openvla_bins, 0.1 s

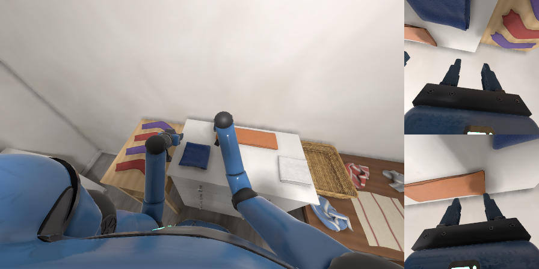R 125 -20 764, 17 16 97, -97 -14 19, 53. L -137 4 719, 15 -16 98, -98 -15 12, 48. Base. Head 11 52. Camera 1120, 0 -62 -78

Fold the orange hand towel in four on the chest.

128 133 133 128 128 128 144 128 132 134 128 128 128 131 128 128 128 128 128
